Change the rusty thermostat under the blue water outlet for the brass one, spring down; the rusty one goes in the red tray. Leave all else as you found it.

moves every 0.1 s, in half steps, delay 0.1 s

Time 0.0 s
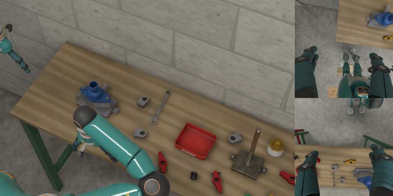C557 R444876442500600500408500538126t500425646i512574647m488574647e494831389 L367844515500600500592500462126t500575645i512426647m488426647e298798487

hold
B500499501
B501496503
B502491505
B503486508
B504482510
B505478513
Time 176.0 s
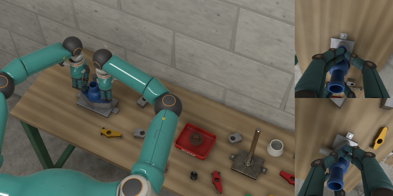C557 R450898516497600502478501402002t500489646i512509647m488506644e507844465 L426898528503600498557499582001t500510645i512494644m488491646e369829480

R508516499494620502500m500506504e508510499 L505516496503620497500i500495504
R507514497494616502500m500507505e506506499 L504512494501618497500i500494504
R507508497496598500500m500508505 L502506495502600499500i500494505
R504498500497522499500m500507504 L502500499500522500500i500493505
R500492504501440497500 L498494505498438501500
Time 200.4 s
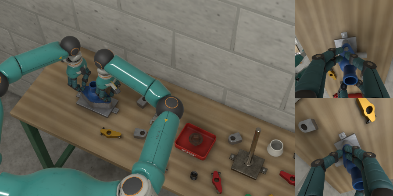C557 R451897516497600501434499425005t500489646i512510647m488512648e507846465 L424894525503600498565500576003t500510645i512491646m488491646e365825480

R481482486503432497500i500499500m500498499
hold
hold
hold
hold
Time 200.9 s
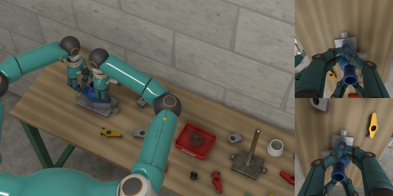C557 R448893514498600502468501405004t500489646i512510647m488510647e506845466 L424894525503600498565500576003t500510645i512491646m488491646e365825480

R509514511500482500500
R516526523500468500500
R512530519500476500500
R505526507501494502500e504506498
R502518499500516500500
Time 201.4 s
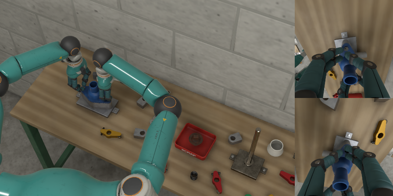C557 R450898517497600502483501401003t500489646i512509647m488509646e506847466 L424893525503600498565499576003t500510645i512491646m488491646e365825479

R504518500500534500500
R504518500498542501500
R506514499497540499500
R504502500497526499500m500504503
R502488499499508498500
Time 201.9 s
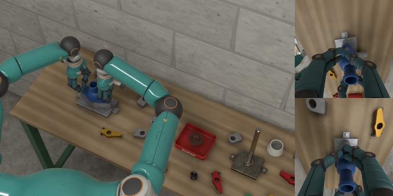C557 R450898516497600501455500410002t500489646i512509647m488507645e507847465 L424894525503600498565500576003t500510645i512491646m488491646e365825479

R492476491502486499500m500504503
R481470480502472499500m500502501
R484482483499478498500m500500499
R492494492m500499499
R500500500500498500500
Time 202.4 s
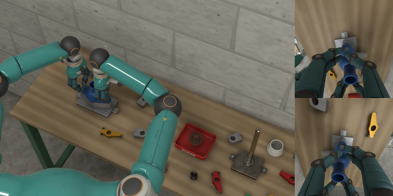C557 R448894513497600501469500405004t500489646i512509647m488510647e506845466 L424893525503600498565499576003t500510645i512491646m488491646e365825479

hold
hold
hold
R506512515502454499500
R511526526504406498500
R505528517504388498500e496506502
